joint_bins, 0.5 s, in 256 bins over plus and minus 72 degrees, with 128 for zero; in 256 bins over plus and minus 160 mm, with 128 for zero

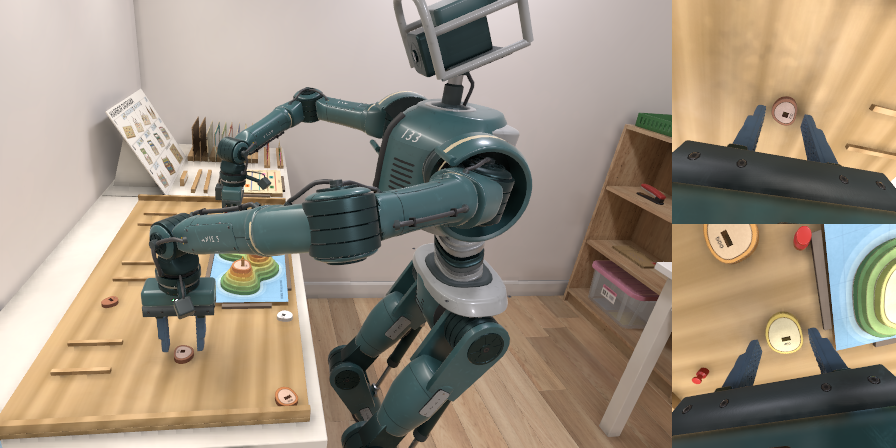R joints 92 49 -108 97 -91 73 -129, 474 -250 36, 1 0 -100, 4 100 0, 61. L joints 96 37 -116 81 99 -68 133, 532 229 37, 0 0 -100, 100 2 0, 47. Torso joints 396. Base. Camera 404 874 574, -17 -89 -42, -99 14 9

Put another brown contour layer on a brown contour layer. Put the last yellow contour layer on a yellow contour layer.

126 127 128 127 127 126 128 142 126 127 128 127 127 129 128 108 128 128 128 128
